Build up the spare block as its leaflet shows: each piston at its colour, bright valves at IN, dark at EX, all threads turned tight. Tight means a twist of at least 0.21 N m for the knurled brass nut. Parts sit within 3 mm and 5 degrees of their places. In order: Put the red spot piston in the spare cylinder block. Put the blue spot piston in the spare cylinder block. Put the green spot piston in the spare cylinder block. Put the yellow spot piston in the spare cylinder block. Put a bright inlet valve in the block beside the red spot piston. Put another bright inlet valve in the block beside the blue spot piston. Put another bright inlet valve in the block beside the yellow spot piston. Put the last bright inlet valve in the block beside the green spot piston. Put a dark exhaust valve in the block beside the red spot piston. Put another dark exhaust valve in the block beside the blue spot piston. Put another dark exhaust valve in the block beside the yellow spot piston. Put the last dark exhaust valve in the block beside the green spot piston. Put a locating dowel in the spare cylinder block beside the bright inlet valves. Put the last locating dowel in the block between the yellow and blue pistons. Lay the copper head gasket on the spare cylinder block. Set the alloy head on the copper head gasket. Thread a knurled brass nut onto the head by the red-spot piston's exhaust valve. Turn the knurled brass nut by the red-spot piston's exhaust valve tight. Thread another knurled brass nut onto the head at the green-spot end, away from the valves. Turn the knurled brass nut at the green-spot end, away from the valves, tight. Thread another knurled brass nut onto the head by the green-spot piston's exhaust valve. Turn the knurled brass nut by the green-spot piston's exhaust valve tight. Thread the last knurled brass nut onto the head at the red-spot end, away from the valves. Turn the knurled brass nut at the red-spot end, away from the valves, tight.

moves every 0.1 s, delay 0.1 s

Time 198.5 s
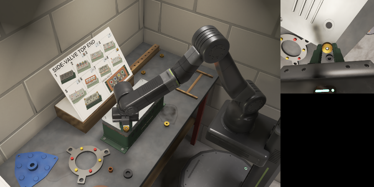C545 R489751441500600500600500497027e564639450

R502499501500552500500
R502499501500552500500
R502499501500552500500
R502499501500552500500
R502499500500552500500
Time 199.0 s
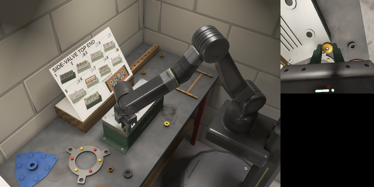C545 R488751441500600500552500414027e564639450

R502499500500553500500
R502500500500553500500
R502500500500553500500
R501500500500553500500
R501499500500542500500
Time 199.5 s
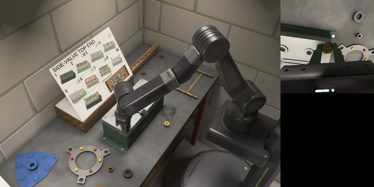C545 R489751441500600500457500410028e564639450

R501499501500520500500
hold
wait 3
R501499500500501500517
hold
hold
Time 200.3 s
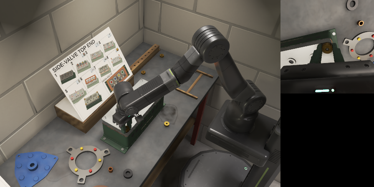C545 R489751441500600500434500425027e564639450

hold
hold
hold
R501494501
R501485501
R502474506500499501500
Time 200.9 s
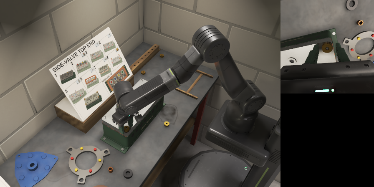C545 R489749441501600500433500425044e565638450

R502466515500498501500
R502467528500497500500
R502474540500496499500
R503484548500496500500
R503492552500495500500
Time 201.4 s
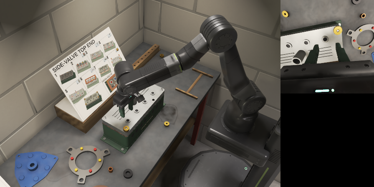C545 R489734455500600500437500422044e571633457

R503497553500495500500
R503501553500495500500
R504504552501495500500
R505506552501495500500
R506507552500496500500
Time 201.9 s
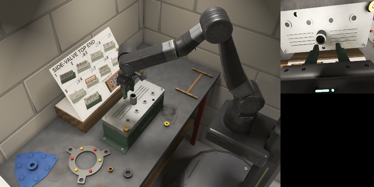C545 R490734484500600500445500416044e571632468

R506508551500496500500
R507510551501495500500
R508512550501495500500
R509513550501495500500
R510514549500495501500
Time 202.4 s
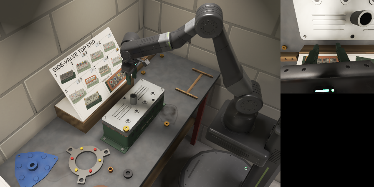C545 R493740513501600500453500412044e568635481

R510516548500496501500
R511518548501496500500
R512519547501495500500
R512520546500495500500
R513521546500495500500
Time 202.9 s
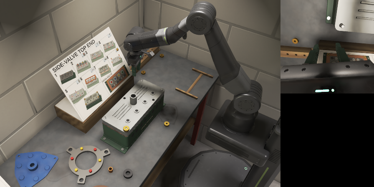C545 R499750539500600500461500408044e564640494

R513521546501495500500
R513521545501496500500
R512522545501496500500
R512524543500496500500
R511527539500496500500
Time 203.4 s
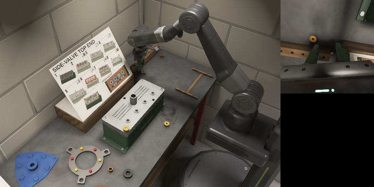C545 R505763565500600500470500405044e560650510

R509526530501497500500
R506521518
R503513507
R501505501
hold
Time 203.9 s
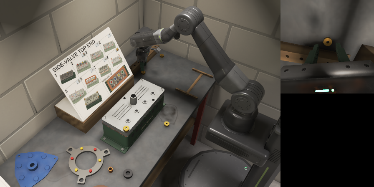C545 R508774577501600500473500404044e557659521

R500499499
hold
hold
hold
R500499499
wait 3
R501505499
R501511499
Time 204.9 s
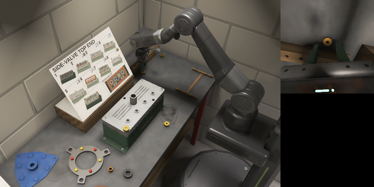C545 R508774576500600500473500404044e557659521

R501517499
R501520499
R501518499
R501512499
R501506499
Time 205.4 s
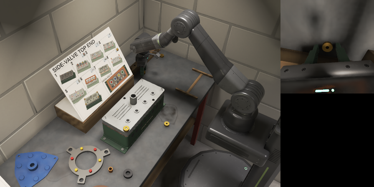C545 R508784576501600500473500404044e554664523

hold
hold
R500499499500500501460
R500499499500500501460
R501499500500500500460
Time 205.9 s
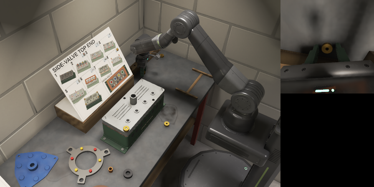C545 R508785576500600500473500404044e553665523

hold
R501499499500500500460
hold
R500497499
R500489497500498500500
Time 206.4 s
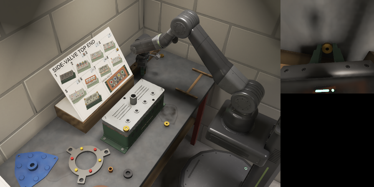C545 R508785576500600500473500404027e554665523

R500480492500496500500
R500473483500491500500
R499470475500485500500
R499470469500482500500
R499471467500481500500
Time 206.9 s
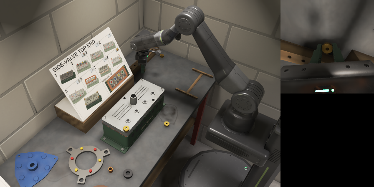C545 R508773568500600500490500400027e557656517

R499471468500481500500
R499471468499481500500
R499472468499481500500
R499472468500481500500
R499472467500481500500
